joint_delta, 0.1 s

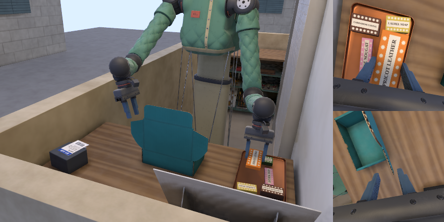R joints 49 7 -39 69 47 -94 -51, 928 38 234, 1 31 -95, 100 -5 0, 40. L joints 15 15 16 90 13 -94 -8, 768 546 102, 26 4 -97, 14 -99 0, 55. Torso joints 944. Base. Camera 1795 709 709, -80 -46 -39, -51 86 2

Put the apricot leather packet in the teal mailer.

L500497497503497499503488
